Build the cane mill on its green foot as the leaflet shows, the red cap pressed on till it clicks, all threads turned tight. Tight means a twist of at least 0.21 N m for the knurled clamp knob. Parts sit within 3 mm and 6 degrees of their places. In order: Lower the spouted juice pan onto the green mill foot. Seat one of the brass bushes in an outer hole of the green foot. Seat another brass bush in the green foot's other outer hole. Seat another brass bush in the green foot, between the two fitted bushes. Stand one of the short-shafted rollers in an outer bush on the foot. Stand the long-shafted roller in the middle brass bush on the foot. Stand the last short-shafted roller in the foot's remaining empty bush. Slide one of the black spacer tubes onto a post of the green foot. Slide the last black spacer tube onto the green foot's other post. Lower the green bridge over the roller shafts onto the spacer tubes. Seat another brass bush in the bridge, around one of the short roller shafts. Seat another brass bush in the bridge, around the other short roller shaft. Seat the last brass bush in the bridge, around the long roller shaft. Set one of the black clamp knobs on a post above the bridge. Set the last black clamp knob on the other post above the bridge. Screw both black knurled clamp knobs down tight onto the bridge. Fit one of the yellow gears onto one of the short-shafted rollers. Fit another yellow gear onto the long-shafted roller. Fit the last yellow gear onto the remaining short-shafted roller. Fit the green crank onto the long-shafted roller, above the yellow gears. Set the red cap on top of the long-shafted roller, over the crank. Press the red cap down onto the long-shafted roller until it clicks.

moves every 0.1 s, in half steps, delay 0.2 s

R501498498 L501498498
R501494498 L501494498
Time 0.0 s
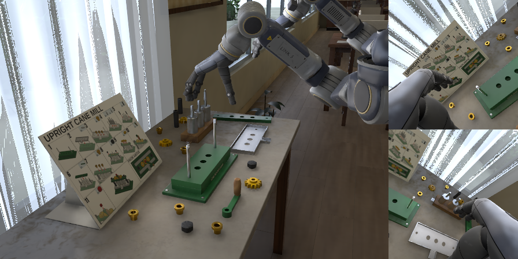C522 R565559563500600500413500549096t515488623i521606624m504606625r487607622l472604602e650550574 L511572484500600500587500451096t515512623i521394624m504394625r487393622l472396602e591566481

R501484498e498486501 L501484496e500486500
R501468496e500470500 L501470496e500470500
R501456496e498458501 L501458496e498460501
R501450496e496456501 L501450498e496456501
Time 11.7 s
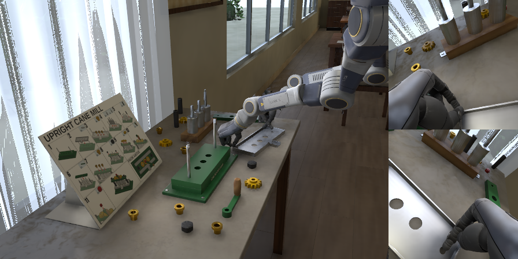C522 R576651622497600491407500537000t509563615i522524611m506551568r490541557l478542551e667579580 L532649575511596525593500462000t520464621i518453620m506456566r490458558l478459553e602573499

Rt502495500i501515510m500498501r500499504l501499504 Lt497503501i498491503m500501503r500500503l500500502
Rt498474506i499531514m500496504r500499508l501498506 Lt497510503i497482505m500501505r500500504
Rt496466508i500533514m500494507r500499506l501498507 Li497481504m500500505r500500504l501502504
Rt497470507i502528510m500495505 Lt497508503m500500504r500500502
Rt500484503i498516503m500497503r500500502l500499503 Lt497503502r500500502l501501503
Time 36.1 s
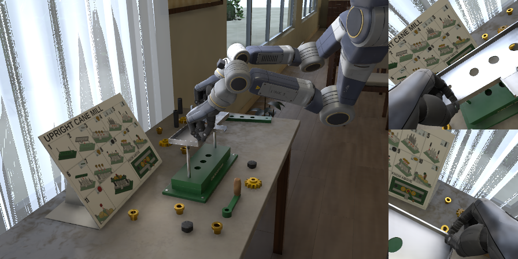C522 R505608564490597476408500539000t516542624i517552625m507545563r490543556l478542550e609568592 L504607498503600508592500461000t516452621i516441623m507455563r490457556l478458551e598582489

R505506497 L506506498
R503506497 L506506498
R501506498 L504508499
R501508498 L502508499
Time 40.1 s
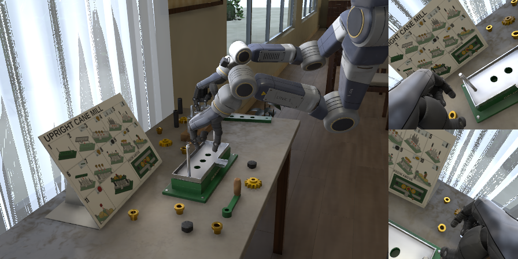C522 R509606568493598481405499530026t515518624i516576625m506543574r490540566l479539559e612566595 L506611482502600505592500462025t515481625i515425625m506457573r490459565l478461558e599586482

R537504548517470495500 L507544417495500503500l501500501e508520452
R537502548517470495500 L505534433497500503500
R537502546516474498500 L505522455
R533502541514476498500 L503510481498500501500
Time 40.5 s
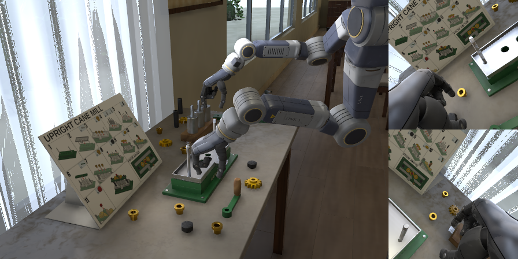C522 R516607578498600491401499511028t515517624i516576625m506543574r490540566l479539559e618564600 L507620466500600501592500461027t515482625i515424626m506457574r490460566l479461559e600590473

R524500529510482497500e516484514
hold
R502500501
hold
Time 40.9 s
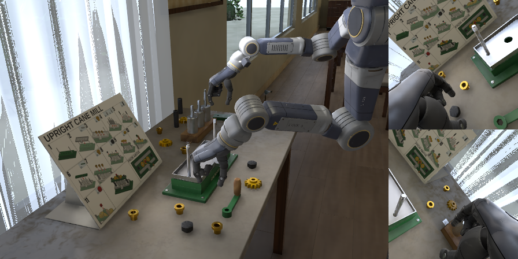C522 R522607586500600500400500496028t515517624i516576625m506543574r490540566l479539559e625560604 L508622462500600500592500461027t515482625i515424626m506456575r490460566l479461559e601591470

hold
L503498497t500501500i500498500
Lt500507501i502491501m499499511
Lt500518501i504481501m498488532
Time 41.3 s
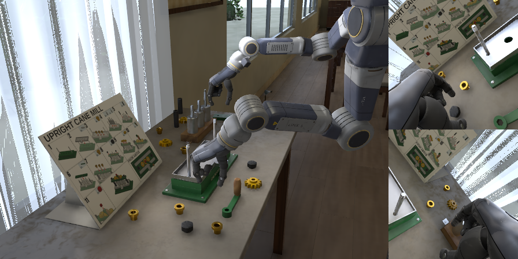C522 R522608586500600500400500496028t515517624i516576625m506543574r490540566l479539559e625561604 L507622462500600500592500461027t515482625i515424626m506456575r490460566l479461559e601591470

Lt500525499i507476499m499459547
R501498498 Lt500523498m501445540
Li505488497m502450519
Li503494499m502471503
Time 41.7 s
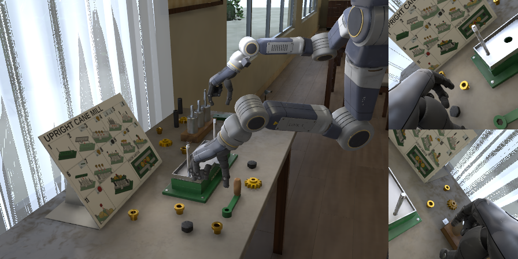C522 R522607586500600500400500496028t515517624i516576625m506543574r490540566l479539559e625561604 L508622462500600500592500461079t515506625i521400625m505423622r490460566l479461559e601591470

Lm500488499
L502500499t500501500
Lm500498500
Rt500499500i500503501m500500502
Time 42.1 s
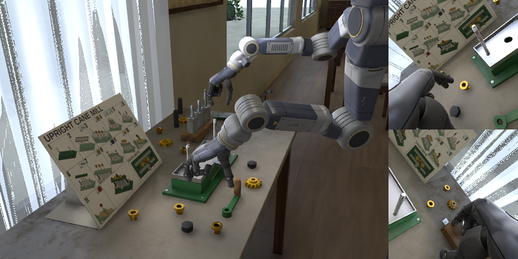C522 R522607586500600500400500496028t515517624i516576625m506543574r490540566l479539559e625561604 L508622462500600500592500461096t515512623i524394624m506395625r490460566l479461559e601591470

Rt500491501i501510502m500502516
Rt500481501i502520501m499514536
Rt500474499i505524499m499545547
Rt500479498i506517498m501559535
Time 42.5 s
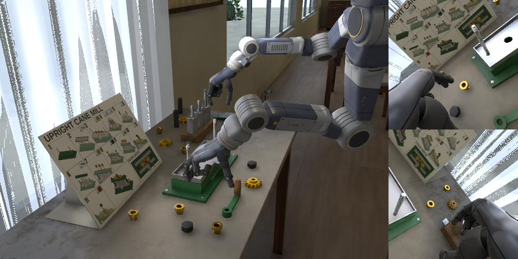C522 R522607586500600500400500496041t515509625i516586627m506545590r490540566l479539559e625561604 L508622462500600500592500461096t515512623i524394624m506394625r490460566l479461559e601591470

Ri506511498m502543517
Rt500495499m502526502
hold
Rm500506499
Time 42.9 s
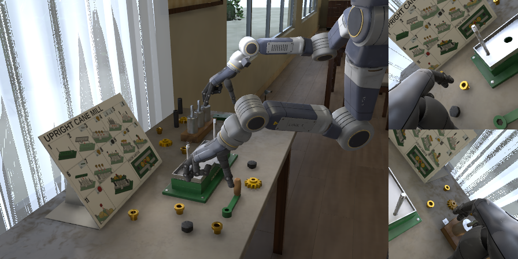C522 R522607586500600500400500496096t515489623i523605625m506600626r490540566l479539559e625561604 L508622462500600500592500461096t515512623i524394624m506394625r490460566l479461559e601591470

hold
B505495504
B514487511
B524478520
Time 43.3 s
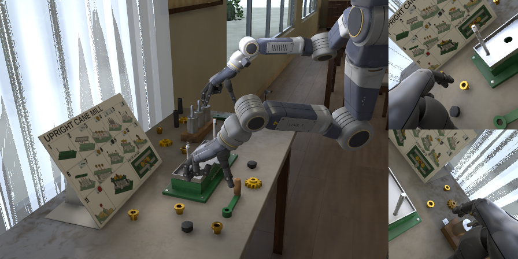C522 R522607586500600500400500496096t515488623i523604625m507606626r490540566l479539559e624561604 L508622462500600500592500461096t515512623i524394624m506394625r490460566l479461559e601591471

R496504509500500500500 B532471526
B539465531
R499502504 B543461535
B545459537
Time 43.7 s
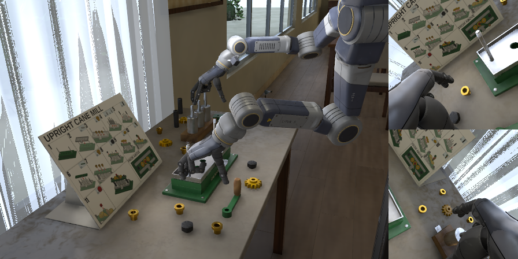C522 R509607592500600500401500490096t515488623i523604625m507606626r490540566l479539559e613561614 L503622467500600500594500467096t515512623i524394624m506394625r490460566l479461559e597591480

B545459537
B543461535
B539466532
B532471527
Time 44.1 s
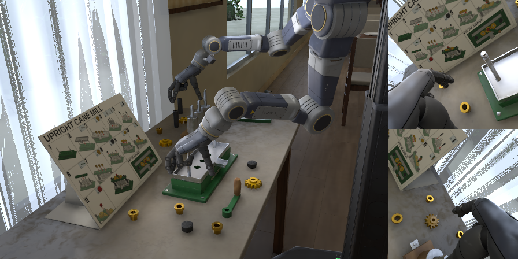C522 R483608603500600500403500477096t515488623i523604625m507606626r490540566l479539559e581561639 L493622478500600500598500479096t515512623i524394624m506394625r490460566l479461559e583591504

B524478520
B515486512
hold
hold
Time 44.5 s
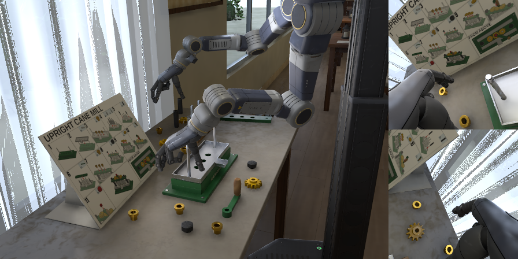C522 R470608606500600500404500471096t515488623i523604625m507606626r490540566l479539559e567561648 L487622483500600500599500485096t515512623i524394624m506394625r490460566l479461559e577591512

hold
hold
hold
hold
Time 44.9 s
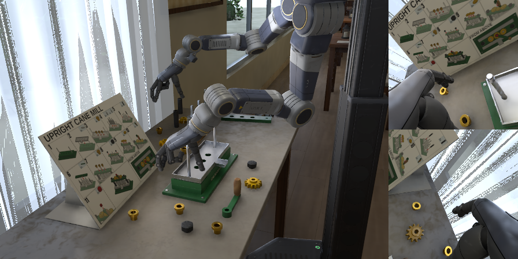C522 R471607605500600500404500471096t515488623i523604625m507606626r490540566l479539559e565561649 L488622482500600500599500485096t515512623i524394624m506394625r490460566l479461559e576591514

hold
hold
hold
hold
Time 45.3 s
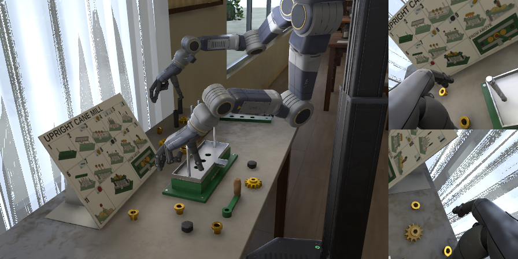C522 R470608606500600500404500471096t515488623i523604625m507606626r490540566l479539559e565561649 L487622482500600500599500485096t515512623i524394624m506394625r490460566l479461559e576591514

L480510489t500496501i500508501m500505500
L459522476t500489501i500515501m500512500
L441532464t500488501i500515501e425488505
L427536459t500487500i500512500m500512500e403476515
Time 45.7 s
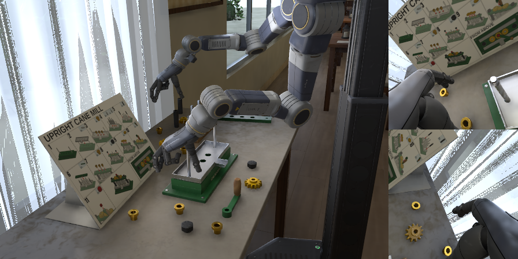C522 R470607606500600500404500471096t515488623i523604625m507606626r490540566l479539559e565561649 L484624481500600500599500485096t515510624i524399625m506396625r490460566l479461559e574592513

L422536456t500488500i500512500m500512500e398472504
L422536456t500487500i500512500m500512500e404470490
L424536456t500487500i500510500m500512500e411466478
L429534457t500495500i500505500m500505500e420466469
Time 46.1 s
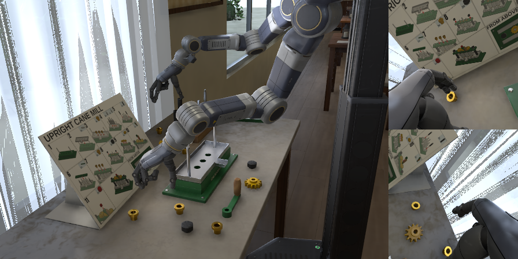C522 R470607606500600500404500471096t515488623i523604625m507606626r490540566l479539559e565561649 L466633471501600500599499485061t515492624i524418625m506414625r490460566l479461559e550586513

L441528466t500497500i500503500m500505500e436472469
L457520476t500497500m500504500
L477510490499502502500t501491499i499505499m500506499r500500499l500500499
Lt500498500i499500500m500502500r499500500l500500501
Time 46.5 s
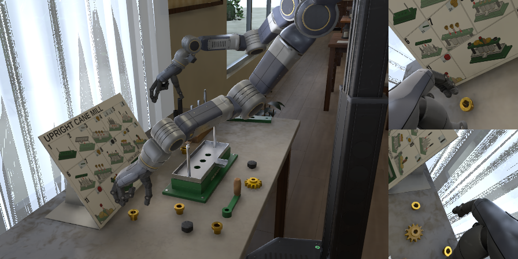C522 R470607606500600500404500471096t515488623i523604625m507606626r490540566l479539559e565561649 L453640463501600500599499485048t515485624i524424625m506422626r490460566l479461559e536580506

L502498501501500502500i500499500r499500500
Lr500500501l500500501
L502502501t500501500
L504514507
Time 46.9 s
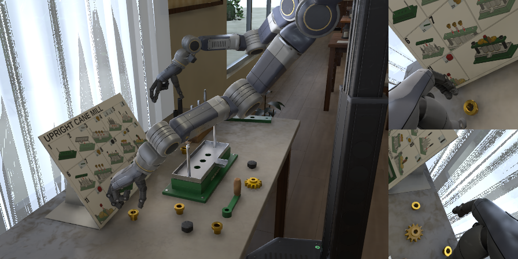C522 R470607606500600500404500471096t515488623i523604625m507606626r490540566l479539559e565561649 L452640463500600500599500485044t515483624i524424625m506424625r490460566l479461560e535579505

L506524515
L504526515
L503524512t500496500i500504500m500505500
L503524505t500488500i500512500m500512500
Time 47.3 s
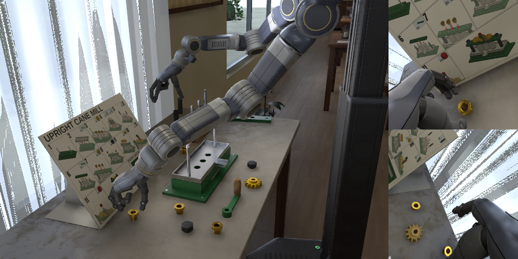C522 R470607606500600500404500471096t515488623i523604625m507606626r490540566l479539559e565561649 L453643465500600500599500485044t515483624i524424625m506424625r490460567l479461560e536580506

L502520501m500512500
L502512499t500489500i500512500m500513500
Lt500499500i500505500m500503500
Lt500496498i499502499m500502498r500500499l500500499
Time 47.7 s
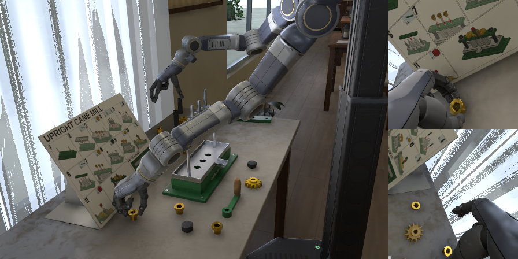C522 R470607606500600500404500471096t515488623i523604625m507606626r490540566l479539559e565561649 L453648466500600500599500485024t515474625i524435626m506435626r490460567l479461560e537581505

Lt501487496i499503498m500504497r500500497l500500498
Lt502479494i498507497m500508496l501500497
Li499508497r500500497
L502494499i499509498m499510497r500500497l501499497
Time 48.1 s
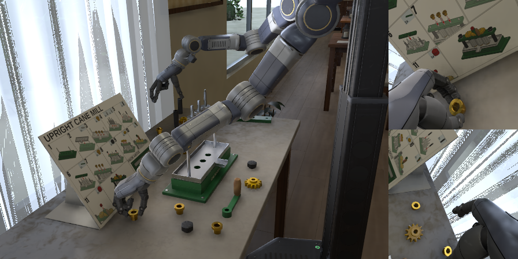C522 R470607606500600500404500471096t515488623i523604625m507606626r490540566l479539559e565561649 L453649466500600500599500485023t515473624i524435625m506435625r490460565l478461559e537581505

L507472504500498500500m499510496r500500497
L516446512500494500500r500500497l501500498e514500529
L533430531500486500500i498510497r500500497l500500498e539508548
L550426549500480500500e565516558
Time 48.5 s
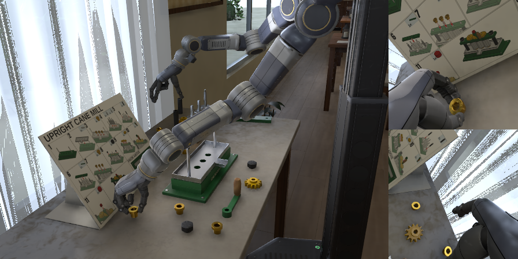C522 R470607606500600500404500471096t515488623i523604625m507606626r490540566l479539559e565561649 L454643467500600500599500487022t516472624i524435625m506436625r490460561l479460555e539581508

L560426557500476500500r500499497l500500498e576516555
L561428559500476500500e576512546
L560428557499476498500t501481494l500499498e571506542
L560428557501476498500e564498541
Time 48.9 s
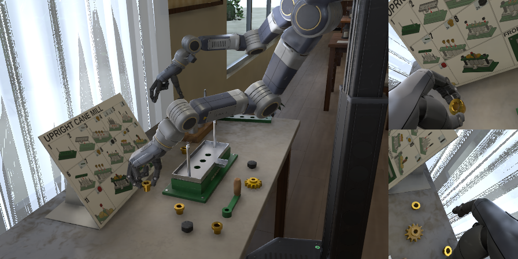C522 R470607606500600500404500471096t515488623i523604625m507606626r490540566l479539559e565561649 L464629477499600500600501501022t516472624i524435625m506436625r490460558l479460553e551584517

L560430557501474498500m500509497r499499499e559490543
L561430559501474498500e555482546
L561430561501476498500e554478550
L564438562499476498500r500499499l500499499e558472549
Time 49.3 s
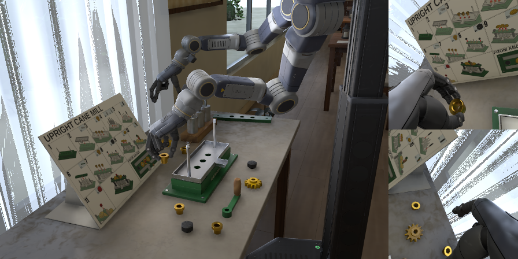C522 R470607606500600500404500471096t515488623i523604625m507606626r490540566l479539559e565561649 L477613490499600500598501520022t516472624i524435625m506436625r490459557l478459552e567585526

L569466567499472498500e578472539
L572500570501470498500e597474524
L563542558502474499500e594482504
L546578542499480498500
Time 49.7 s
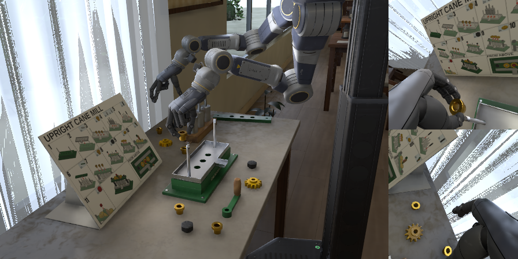C522 R470607606500600500404500471096t515488623i523604625m507606626r490540566l479539559e565560649 L493604506499600500591501541022t515472624i524435625m506436625r490458556l478458551e588578536

L530598527499488498500e551486499
L519598518500494500500e531470523
L516582512500496500500e513464534
L510558508e499474527
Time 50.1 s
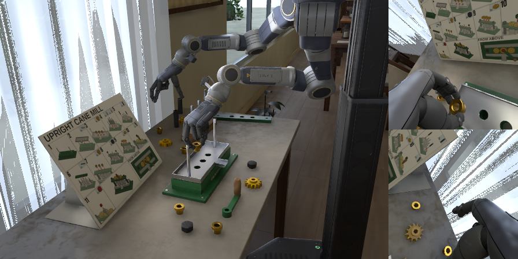C522 R470607606500600500404500471096t515488623i523604625m507606626r490540566l479539559e565561649 L500623513499600500586501551022t515472624i524435625m506436625r490458556l478458551e601574537

L505530503500498500500e493488514
Le495496505
L503500497t500482494r500499500
hold
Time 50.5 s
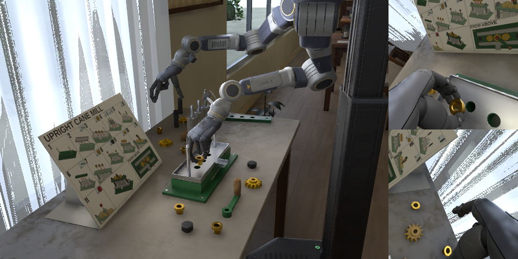C522 R470607606500600500404500471096t515488623i523604625m507606626r490540566l479539559e565561649 L501631515500600500585501552022t515472624i524435625m506436625r490458556l478458551e601571540

L500500500
L495504505e490496509
L493510512e486490516
L492512510e486488516
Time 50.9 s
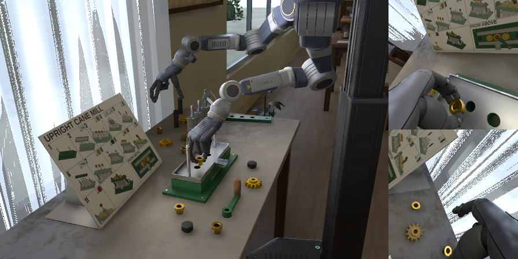C522 R470607606500600500404500471096t515488623i523604625m507606626r490540566l479539559e565561649 L501631515499600500585501552022t514472624i524436625m506435626r490457556l478458551e601571540

L496514507499500502500e489488513
L499514502
L502514499
L501512496
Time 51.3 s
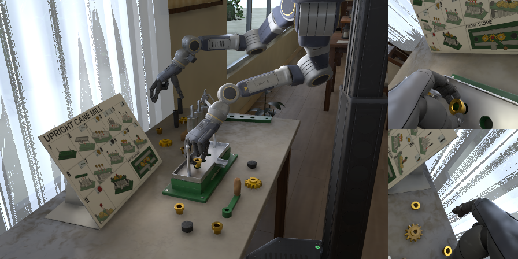C522 R470607606500600500404500471096t515488623i523604625m507606626r490540566l479539559e565560649 L499634517499600499585502552022t514472624i524436625m506435626r490457556l478458551e599568543

L501512498
L501508498
hold
hold
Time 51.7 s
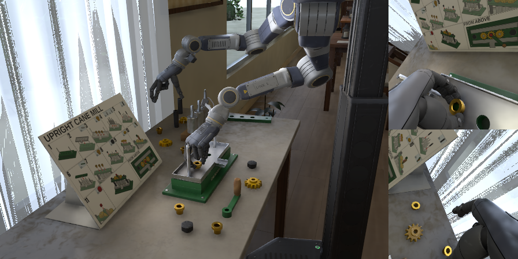C522 R470607606500600500404500471096t515488623i523604625m507606626r490540566l479539559e565561649 L499637517499600499585502552022t514472624i524436625m506435626r490457556l478458551e598569543

hold
L501504498t501491498i499505499m500505498
L501510498t500501500i500501500m500501500
Lt500501500i500498500m500498500
Lt500502500i500497500m500497500
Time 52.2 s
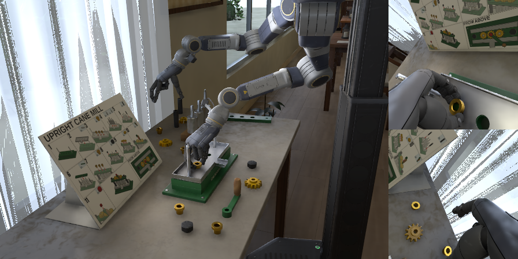C522 R470607606500600500404500471096t515488623i523604625m507606626r490540566l479539559e565561649 L499638517499600499585502552022t514472624i524436625m506435626r490457556l478458551e598569543

Lt500503500i500496500m500496500
Lt500506500i500494500m500493500r500501502l500501501
Lt500507501i500494500m500493500r500500504l501503503
Lt500508501m501493500r500501504l501502505
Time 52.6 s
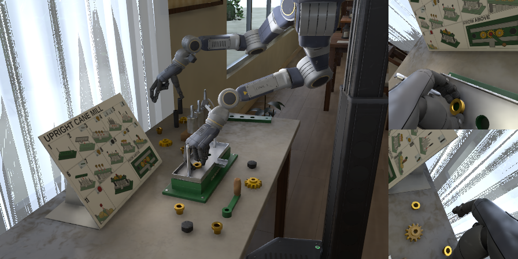C522 R470607606500600500404500471096t515488623i523604625m507606626r490540566l479539559e565561649 L499638517498600499585502552026t515474624i524432625m506433625r490457556l478458551e598569543

Lt501507501i500496500r500503504
Lt501508501i500499500m501500500r500503504l500500502
Li500501500m500502500r500502504l500499503
Lt500507501r500500502
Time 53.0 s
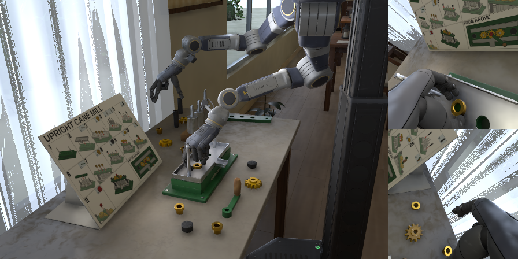C522 R470607606500600500404500471096t515488623i523604625m507606626r490540566l479539559e565561649 L499638517498600499585502552037t515478624i524426625m507425625r490459561l479461555e598569543

L504506501r500500502l500500503
Lr500500502
Lt500505501e500506494
L504506499r500499501e509526471
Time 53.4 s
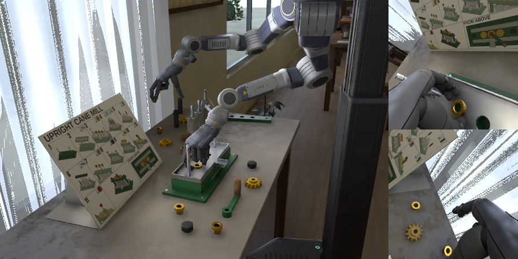C522 R470607606500600500404500471096t515488623i523604625m507606626r490540566l479539559e565561649 L499638517498600499585502552038t515480624i524427625m506427625r490460564l478460558e598569543

Ll501500501e515546448
Lt500504501e514552436
Le509550432
Lt500503501e504540437
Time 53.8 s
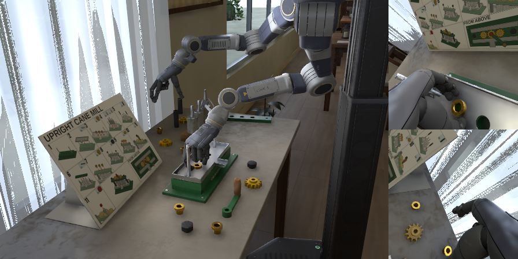C522 R470607606500600500404500471096t515488623i523604625m507606626r490540566l479539559e565561649 L499638517498600499585502552039t515481625i524427625m506427625r490460566l479461559e600577534

Lt500503500e500526459
hold
Lt499502500
hold
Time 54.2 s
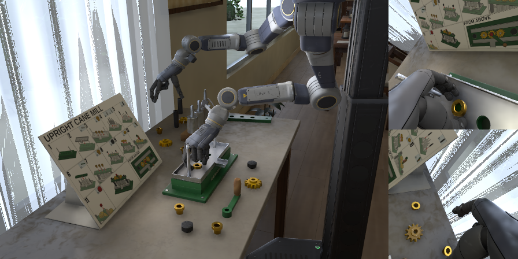C522 R470607606500600500404500471096t515488623i523604625m507606626r490540566l479539559e565561649 L499638517498600499585502552039t516481625i524427625m506427625r490460566l479461560e601582525

hold
R492516510500504500500t500511502i500492501m500492500 L504480499e501482527
R484538525500510500500t500515502i500488501m500488500 L504448499t500502500e501460558
R479556537500514500500t500514501m500489500 L502418499500500500500t500498500e496440580
R474566544500516500500m500489500 L502400499t500500499i500496500m500496500e492440574
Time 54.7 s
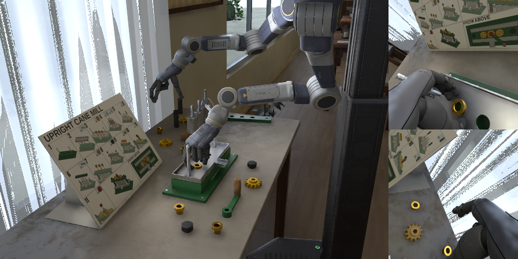C522 R469610608500600500404500473094t515492624i523599626m506602626r490540566l479539559e565562648 L499635517499600499585501552040t515482625i524427625m506427625r490460566l479461560e601578531

R471570549501518502500i501495499m500488500 L501392498e489454553
R471570547501518502500i500491500m500488500 L497398488i500497500m500497500e482472534
R472568544501518502500t500501498i500490500m500488500 L486430456500506500500t500501500e463496516
R474564542500516500500t500508500i500490500m500495500 L476466424500514500500
